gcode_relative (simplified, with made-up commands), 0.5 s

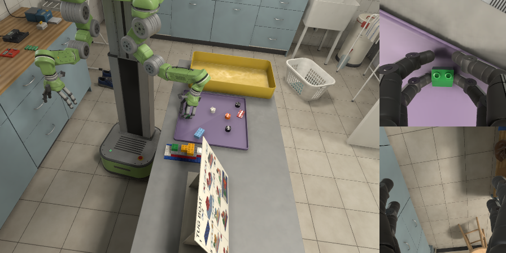R 427 -167 107, 0 0 -100, 0 100 0, 126, tips 18 -74 147, 18 74 147, -18 74 147, -18 -74 147. L 228 468 28, 15 -25 -96, -85 -52 0, 21, tips 18 19 146, 18 -18 146, -18 -22 147, -18 22 147. Base. Camera 1301 673 1044, -69 -11 -71, -24 97 8

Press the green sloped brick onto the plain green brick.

T2 G91 G1 X9.8 Y4.3 Z21.0 A1.4 B0.9 C-5.3 S23.1
T2 M100 (middle) 0.0 3.4 -0.7
T2 M100 (ring) 0.0 -2.7 -1.0
